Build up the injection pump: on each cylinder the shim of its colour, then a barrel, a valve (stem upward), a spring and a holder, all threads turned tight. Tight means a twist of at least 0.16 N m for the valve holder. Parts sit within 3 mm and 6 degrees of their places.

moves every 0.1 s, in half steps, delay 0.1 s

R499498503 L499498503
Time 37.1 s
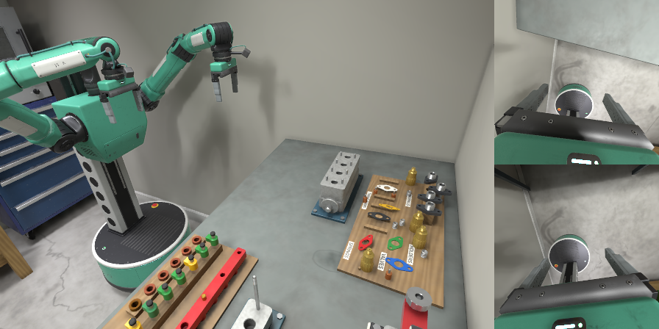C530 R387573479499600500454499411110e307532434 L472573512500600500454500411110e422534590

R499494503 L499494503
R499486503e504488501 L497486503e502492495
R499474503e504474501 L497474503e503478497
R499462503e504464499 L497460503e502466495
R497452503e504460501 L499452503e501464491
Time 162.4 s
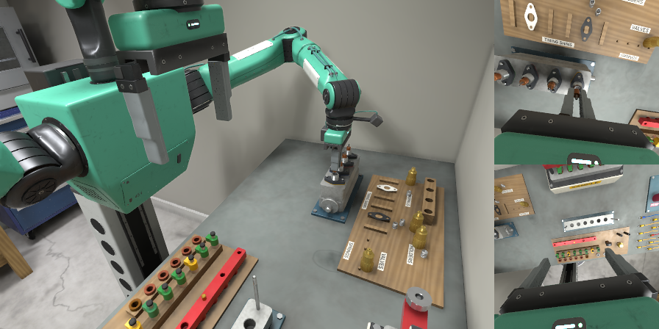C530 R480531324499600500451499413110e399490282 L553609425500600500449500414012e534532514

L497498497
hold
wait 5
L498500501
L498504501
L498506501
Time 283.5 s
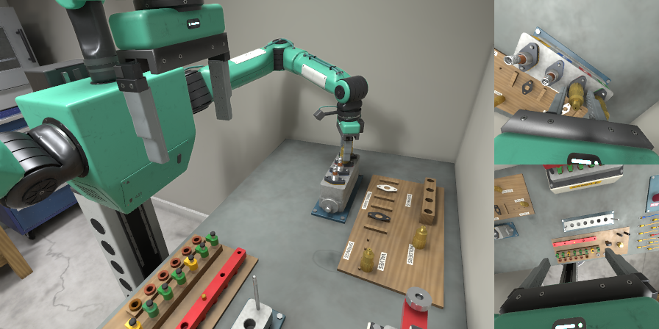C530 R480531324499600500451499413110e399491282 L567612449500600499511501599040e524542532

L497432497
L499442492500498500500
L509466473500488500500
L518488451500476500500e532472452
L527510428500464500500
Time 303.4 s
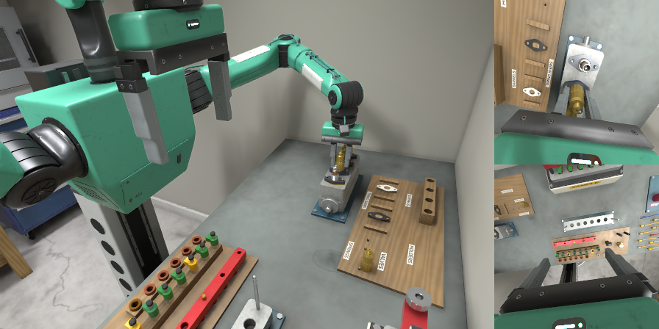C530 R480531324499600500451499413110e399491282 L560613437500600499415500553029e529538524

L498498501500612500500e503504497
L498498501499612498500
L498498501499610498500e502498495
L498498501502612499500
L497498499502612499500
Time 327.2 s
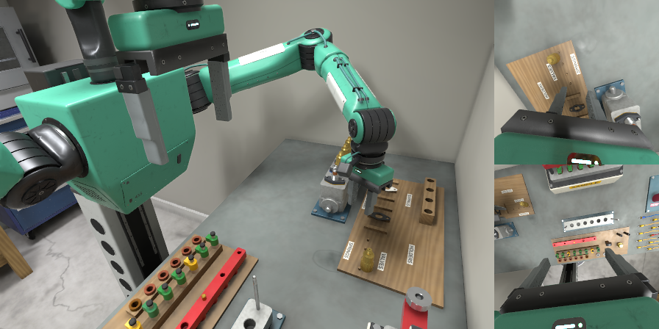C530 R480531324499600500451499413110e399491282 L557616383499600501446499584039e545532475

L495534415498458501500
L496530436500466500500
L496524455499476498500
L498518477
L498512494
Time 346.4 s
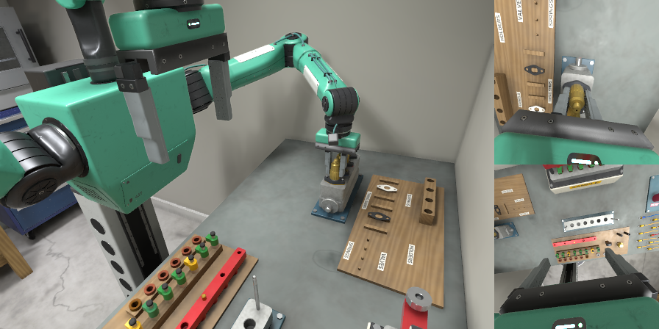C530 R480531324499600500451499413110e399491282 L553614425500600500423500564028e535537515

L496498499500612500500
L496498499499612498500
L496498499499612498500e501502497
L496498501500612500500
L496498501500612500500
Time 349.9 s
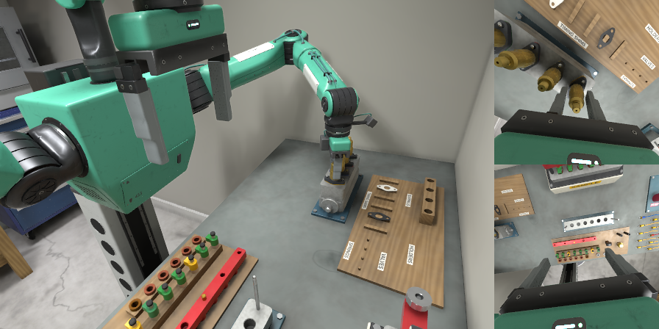C530 R480531324499600500451499413110e399491282 L553614425500600500502500400037e535534514

L498498501498388501500
L497498499500388500500e502494495
L497500499500390500500
L497498499500390500500e502492493
L498498501500396500500
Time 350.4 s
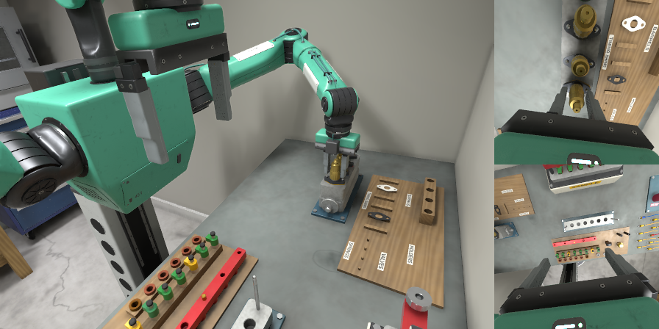C530 R480531324499600500451499413110e399490282 L553614425500600500587500450037e535533514

L498496501500434500500
L498498501500474500500
hold
L498498501500500500482
hold
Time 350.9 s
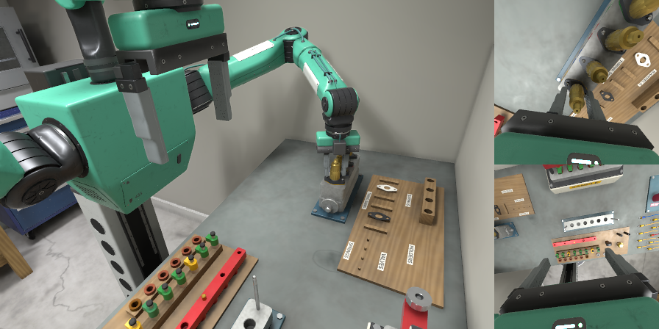C530 R480531324499600500451499413110e399491282 L553614425500600500599500489037e534533513

hold
hold
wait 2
L498498501499546498500e501498497
L498498501499592498500
L498498501499610498500
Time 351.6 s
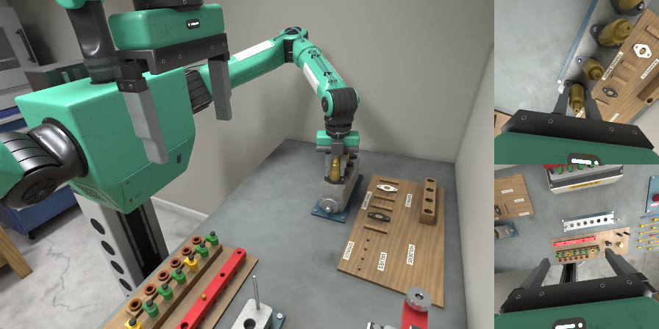C530 R480531324499600500451499413110e399491282 L553614425500600500594500466029e534533513

L497498499500612500500e502504499
L497498499500612500500
L497498499502612499500e503502497
L498498501499612498500
L498498501499612498500e501502497
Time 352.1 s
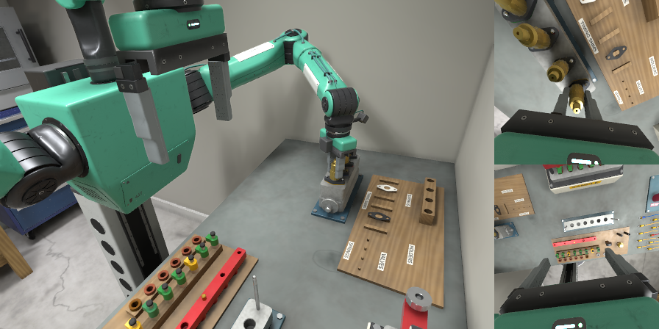C530 R480531324499600500451499413110e399491282 L553614425500600500520500402029e535534514

L498498501500612500500
L497498499502612499500
L497498499502612499500e503504497
L497498499499612498500
L497498499500612500500e502502499
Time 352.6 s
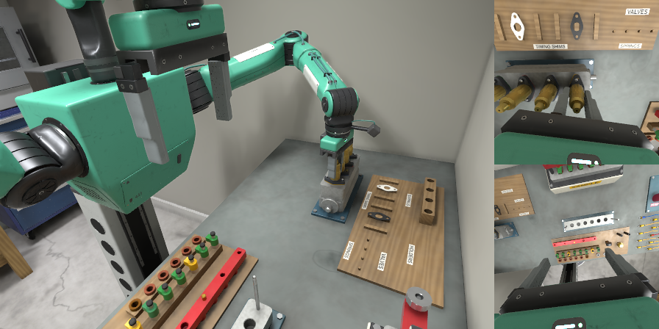C530 R480531324499600500451499413110e399491282 L553614425500600500426500432029e535535514

L497498499500612500500
L497498499500612500500e502502499
L498498501499612498500
L498498501499612498500
L497498499501612497500e502502499
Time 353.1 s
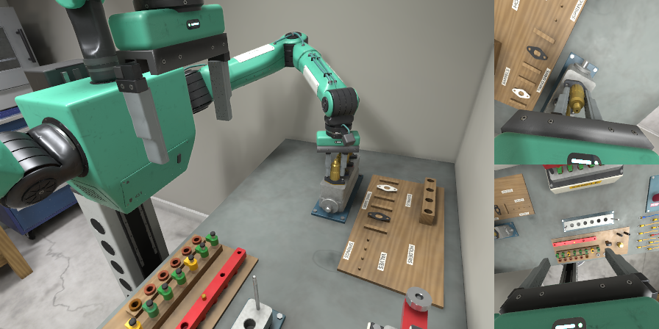C530 R480531324499600500451499413110e399490282 L553614425500600499404500529029e535537515

L497498499501612497500
L497498499500612500500e502500495
L498498501500612500500
L498498501499612498500
L496498501499612498500e501502497
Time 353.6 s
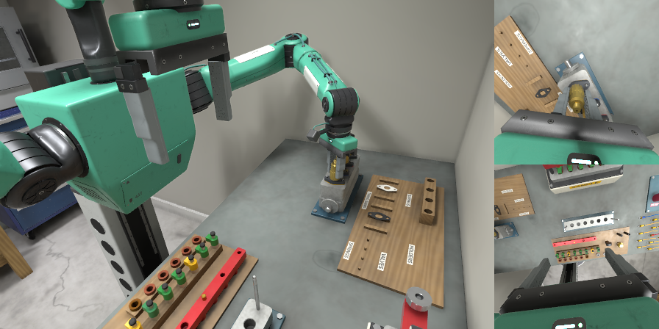C530 R480531324499600500451499413110e399491282 L553614425500600500475500597029e535537515

L496498499499612498500
L497498499500612500500
L497498499500612500500e502502495
L497498499500610500500
L497498499499604498510
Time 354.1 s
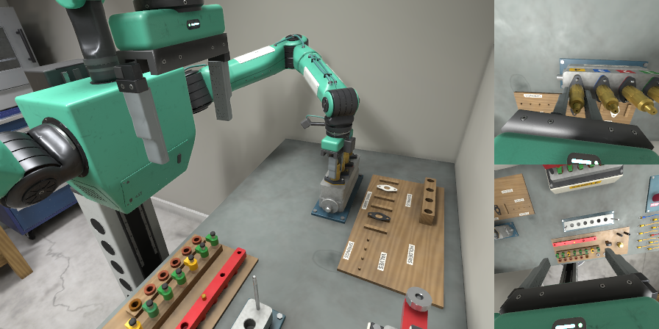C530 R480531324499600500451499413110e399491282 L553614425500600500570500571029e535538515

L498498501499566498509
L496498501500526500500
hold
L497498499500492500500
L497498499500454500500e502494495
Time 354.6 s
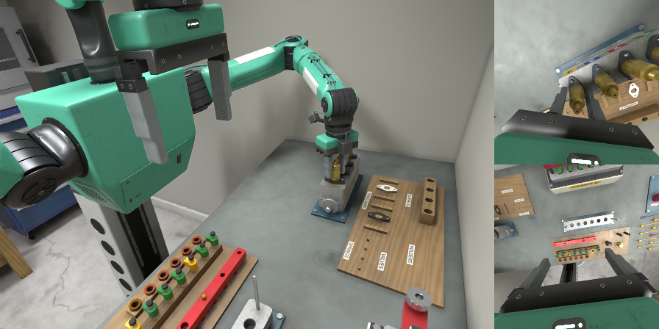C530 R480531324499600500451499413110e399491282 L552614425500600500592500539038e535539515

L498498501500412500500
L498498501498392501500e501494496
L498498501498388501500
L498496501500388500500
L498498501500390500500e503494490
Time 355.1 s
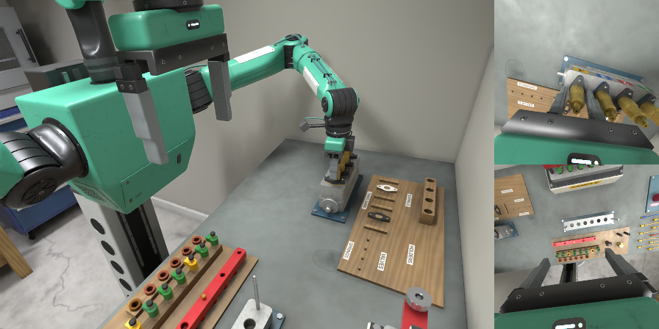C530 R480531324499600500451499413110e399491282 L553614425500600499533501594038e535538515

L498500501500388500500
L497498499500388500500
L498498501500388500500e502496495
L498498501500388500500
L498498501500390500500e501494497
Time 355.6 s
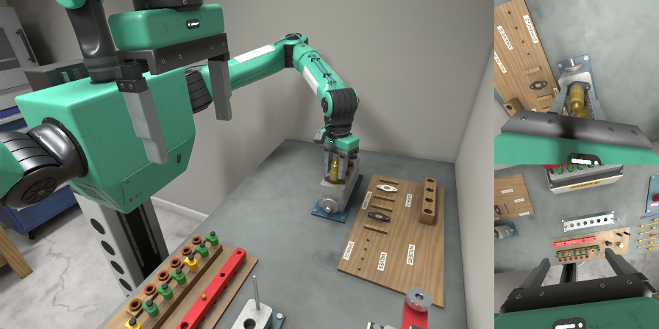C530 R480531324499600500451499413110e399490282 L553614425500600500436500577038e535537515

L498498501498388501500
L497496499498388501500e501494496
L497498499500388500500
L498498501500388500500e503494490
L498498501500388500500
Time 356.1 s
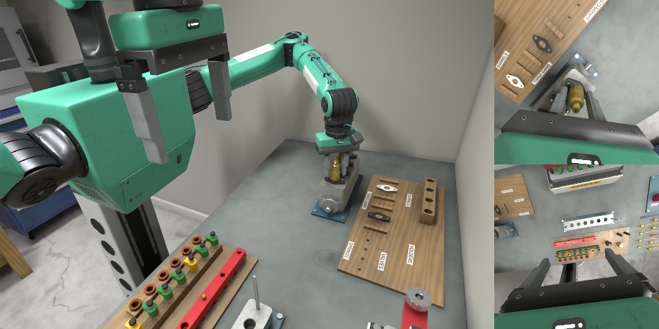C530 R480531324499600500451499413110e399491282 L553614425500600500401500485038e535536514

L498498501498388501500e502494493
L496498501498388501500
L498498501498388501500
L498498501501390502500e502496495
L498498501500390500500
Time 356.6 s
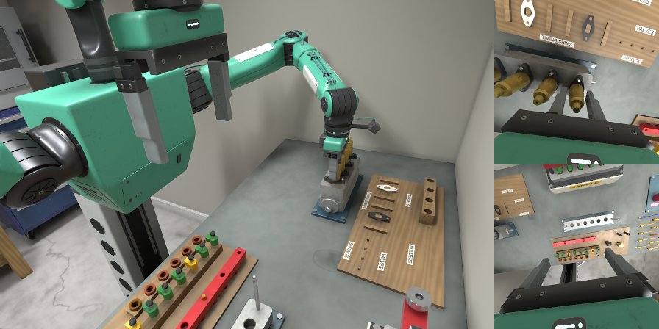C530 R480531324499600500451499413110e399490282 L553614425500600499462499408038e535535514

L497498499500388500500e502492493
L496500499498388501500
L497498499498388501500e501496497
L498496501498388501500
L498496501500390500500e502490493
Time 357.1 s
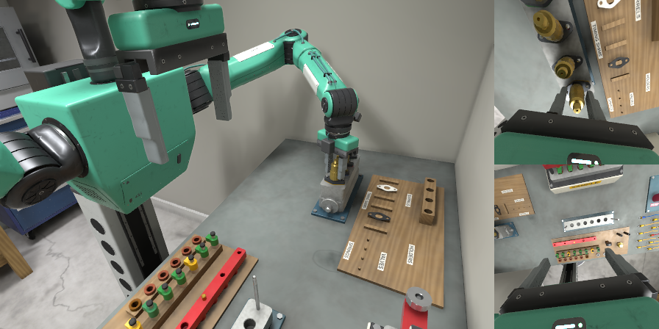C530 R480531324499600500451499413110e399491282 L553614425500600499559500420038e535534514

L498498501500390500500
L497498499500396500500
L498500501500434500500e501496497
L498500501500474500500
hold
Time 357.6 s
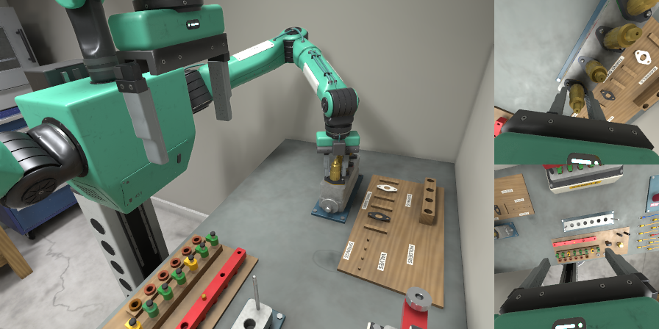C530 R480531324499600500451499413110e399490282 L553614425500600500599500487038e534533513

L498496501500500500482
hold
L498498501
hold
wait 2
L498498501499546498500
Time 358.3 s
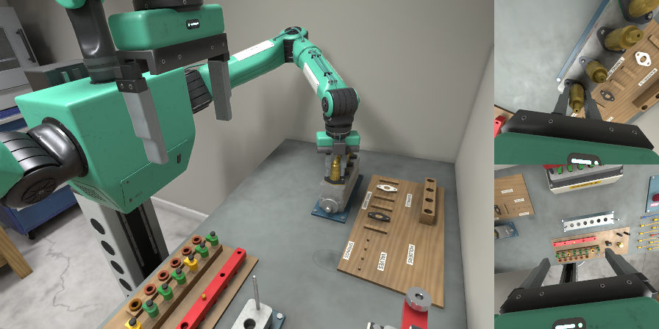C530 R480531324499600500451499413110e399490282 L553614425500600500599500487028e534532513

L498498501499592498500e501504497
L498498501500610500500
L497498499502612499500
L497498499501612497500e503504497
L498498501499612498500
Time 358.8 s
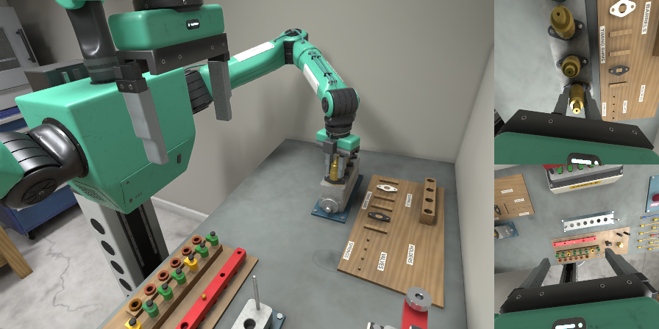C530 R480531324499600500451499413110e399491282 L553614425500600500557500418028e535534514

L498498501500612500500e502502495
L498498501500610500500
L497498499499612498500
L497498499499612498500e502502495
L497498499499612498500
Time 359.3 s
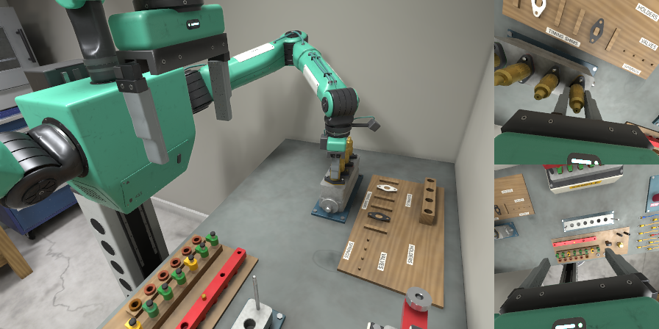C530 R480531324499600500451499413110e399491282 L553614425500600499459499409028e535535514

L497498499499612498500
L497498499502612499500e504506494
L497498499500612500500
L497498499499610498500e501502497
L498498501499610498500
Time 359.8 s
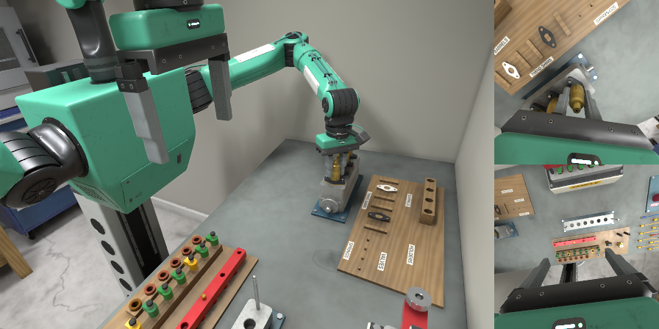C530 R480531324499600500451499413110e399490282 L553614425500600500401500488028e535536514

L498498501499612498500
L498498501500612500500e502502495
L497498499500612500500
L497498499499612498500
L497498499499612498500e501504502
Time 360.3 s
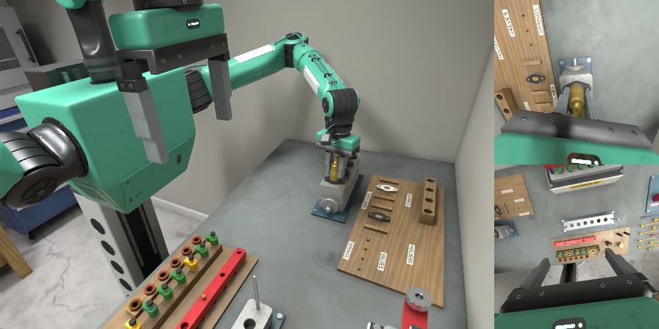C530 R480531324499600500451499413110e399490282 L553614425500600500438500579028e535537514

L496498499499612498500
L496498499499612498500e501500497
L496498501500612500500
L498498501500612500500
L497498499500612500500e502504499
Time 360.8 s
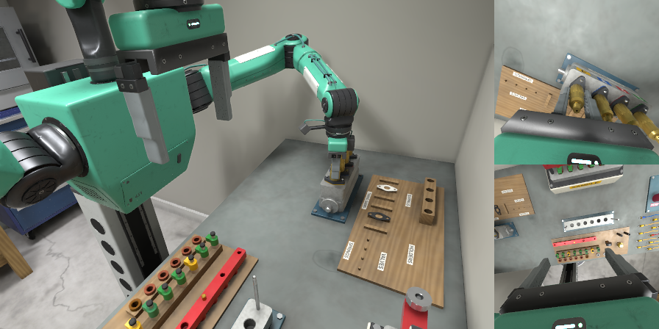C530 R480531324499600500451499413110e399490282 L553614425500600500536500593028e535538515

L497498499499612498500
L497498499499604498510
L497498499500566500509e502500495
L498498501500524500500
hold
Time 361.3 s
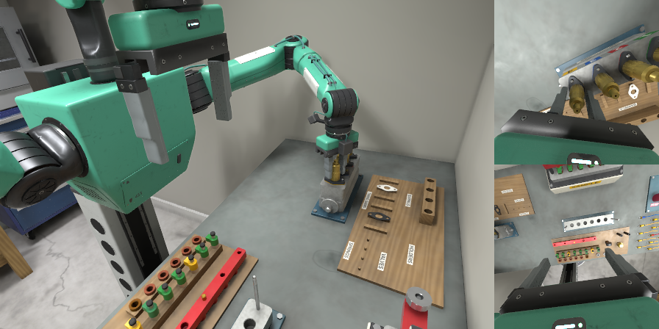C530 R480531324499600500451499413110e399491282 L553614425500600500592500539037e535539515

L496498501500492500500
L498498501500456500500
L498500501500414500500e502498495
L498500501500394500500
L497498499500390500500e502496495
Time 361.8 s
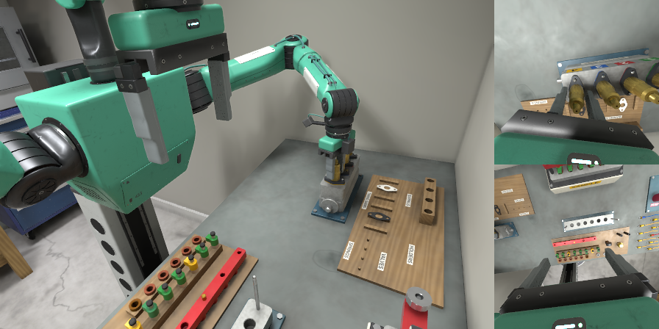C530 R480531324499600500451499413110e399491282 L553614425500600500568500573037e535539515

L497498499500390500500
L498496501499390498500e500494500
L498498501500390500500
L498498501498390501500e501494496
L498498501498390501500
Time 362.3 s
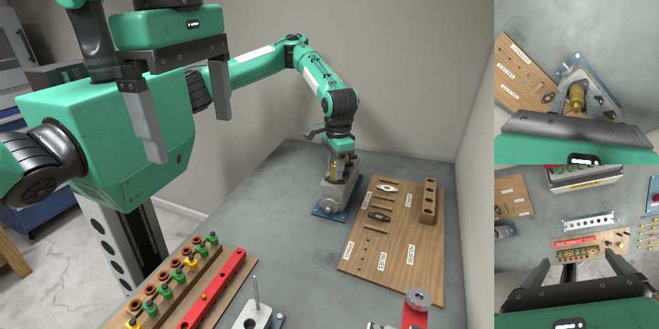C530 R480531324499600500451499413110e399491282 L553614425500600500474500597037e535538515

L498496501500392500500
L497498499500390500500e504496492
L497500499500390500500
L498498501500390500500e501494497
L498498501500390500500
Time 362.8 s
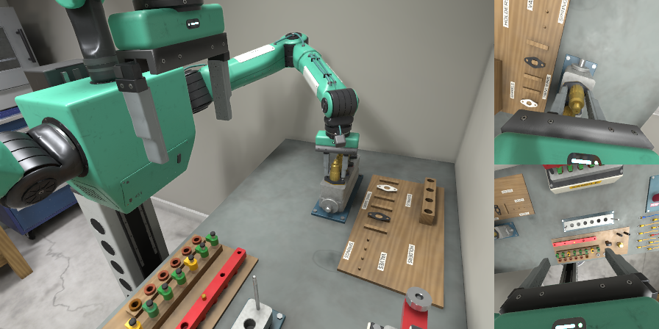C530 R480531324499600500451499413110e399490282 L553614425500600500404500530037e535537514

L498498501498390501500e501494496
L496498501498390501500
L496498501500390500500
L497498499500390500500e504494492
L497498499498390501500
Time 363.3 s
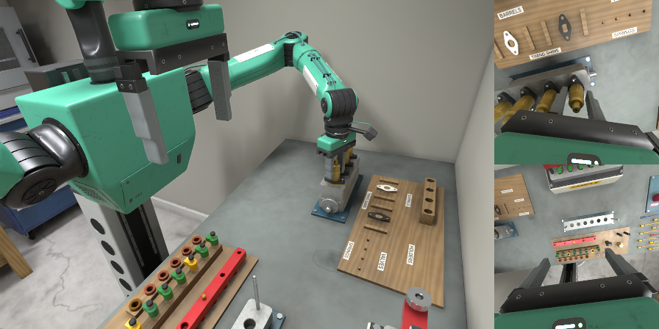C530 R480531324499600500451499413110e399491282 L552614425500600500424500434037e535536514

L498496501498398501500
L498498501500436500500e502494493
L498498501500476500500
hold
L498498501500500500482
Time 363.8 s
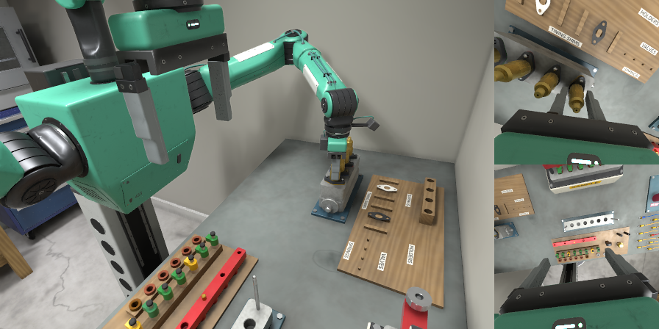C530 R480531324499600500451499413110e399491282 L553614425500600499474500403037e535535514

hold
hold
hold
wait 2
L497498499500544500500
L497498499500588500500
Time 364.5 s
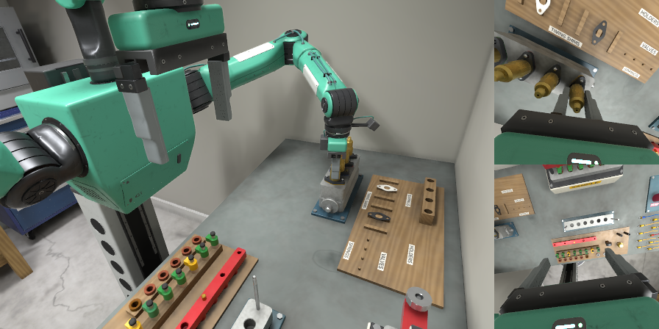C530 R480531324499600500451499413110e399491282 L553614425500600500471500404029e535535514

L498498501500608500500e502502495
L498498501502608499500
L497498499502608499500
L497500499500608500500e503506497
L497500499499608498500
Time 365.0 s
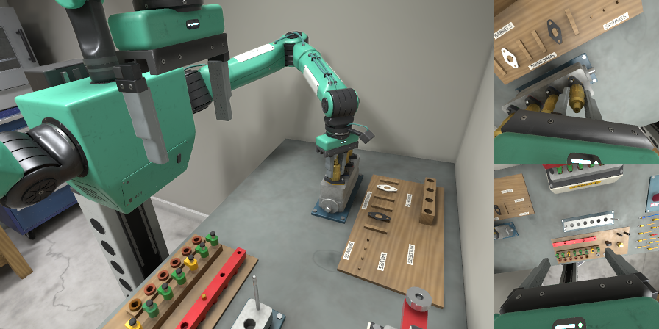C530 R480531324499600500451499413110e399490282 L553614425500600500404500471029e535536514

L498500501499608498500
L498500501502608499500e502504499
L498500501500608500500
L497500499499608498500e501500497
L497500499499606498500
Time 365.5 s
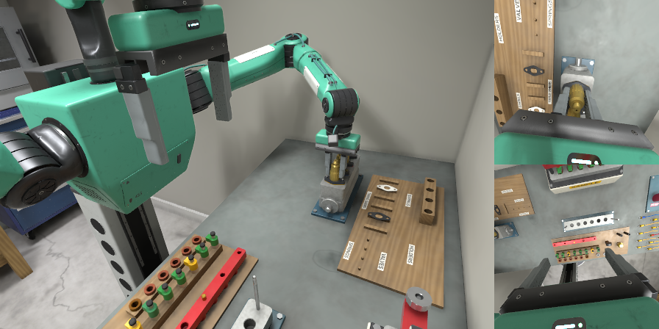C530 R480531324499600500451499413110e399491282 L553614425499600500423500564029e535537515

L497498499499590498500
L497498499499570498500
L496500499499552498500e501498497
L496500499499538498500
L496498499500520500500
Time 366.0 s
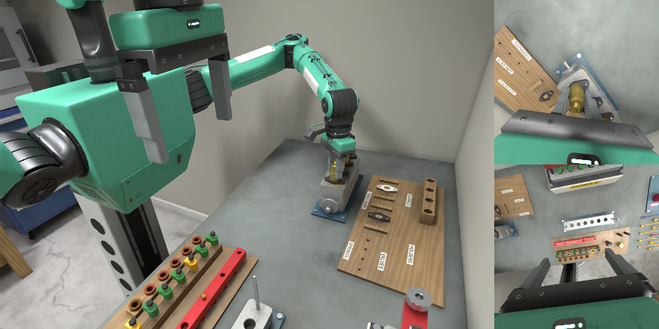C530 R480531324499600500451499413110e399491282 L553614425500600500481500598029e535538515

L498498501
hold
hold
L498498501500544500500
L498498501500580500500
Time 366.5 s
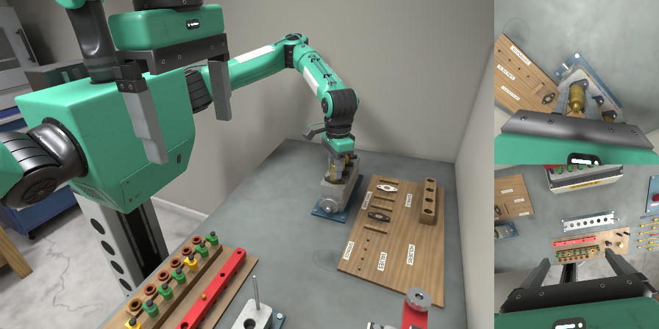C530 R480531324499600500451499413110e399491282 L553614425500600500489500599028e535538515

L498498501499560498500e501500497
L497498499499522498500
hold
hold
L498498501500502500512
hold
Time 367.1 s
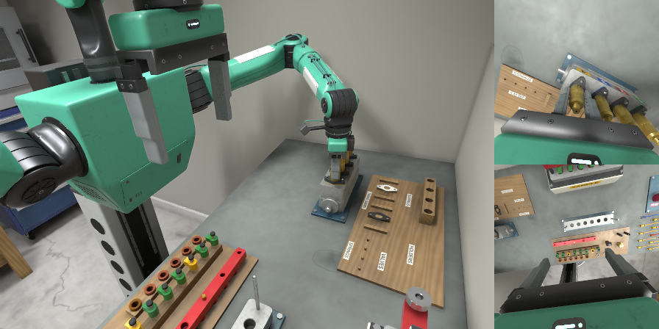C530 R480531324499600500451499413110e399490282 L553614425500600500524500597028e535538515

hold
hold
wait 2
L497488499
L497474499
L498452501
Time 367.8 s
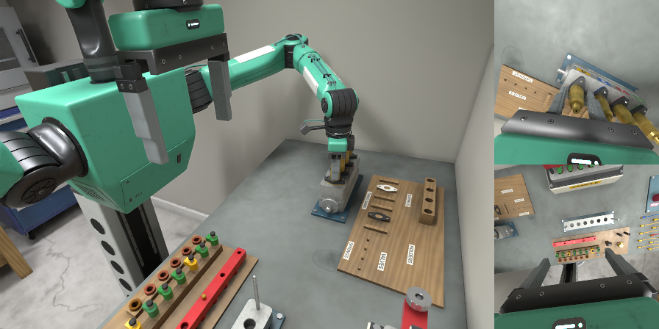C530 R480531324499600500451499413110e399490282 L553614425500600500524500597040e535538515

L498432501500502500530
L498412501e491472505
L497400499e491466503
L497406499e492466501
L497420499e494470496
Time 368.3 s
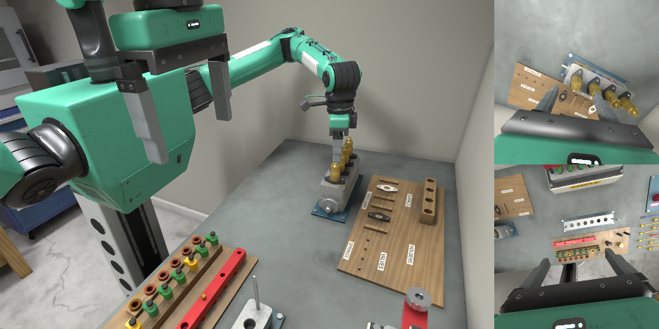C530 R480531324499600500451499413110e399491282 L553595425500600499525501597070e532532517

L498444501
L498464501
L498484501
L498494501
hold
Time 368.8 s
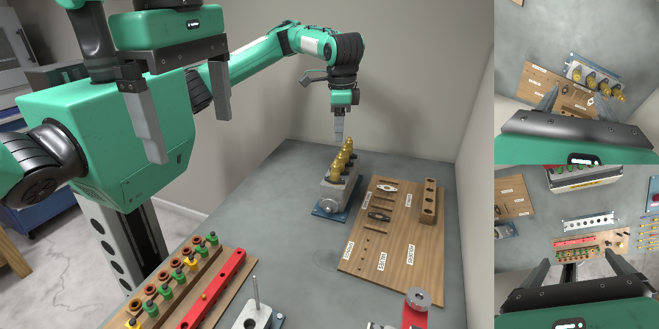C530 R480531324499600500451499413110e399491282 L553582425500600500525500597070e531527516

hold
hold
hold
hold
hold
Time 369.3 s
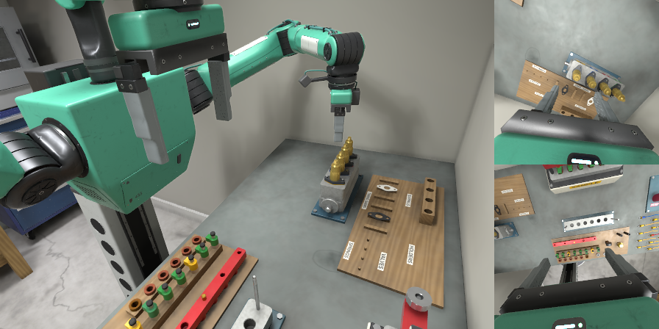C530 R480531324499600500451499413110e399491282 L553582425500600500525500597070e531527516

hold
hold
hold
hold
hold
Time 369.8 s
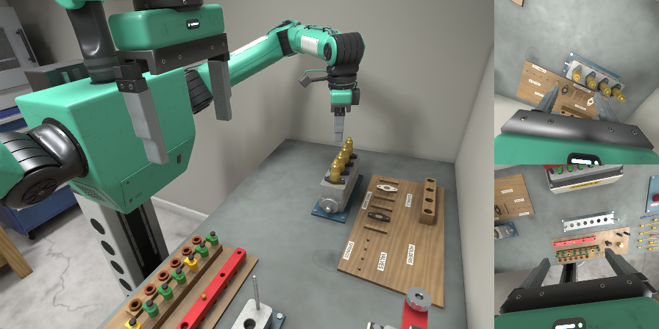C530 R480531324499600500451499413110e399491282 L553582425500600500525500597070e531527516

done
